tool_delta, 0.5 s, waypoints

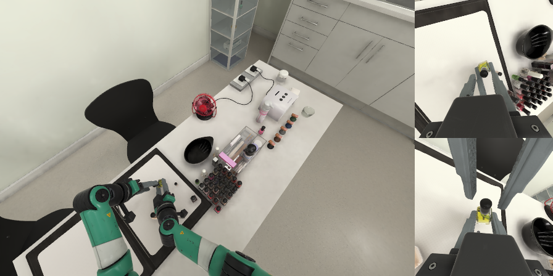R -211 713 133, -38 59 72, 62 -41 67, 29. L -233 651 114, 27 91 30, 80 -39 46, 34. Base. Camera 763, 0 89 46, 100 0 0

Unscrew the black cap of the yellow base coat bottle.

R500500500500500500471 L501500523499500500500 B500500500
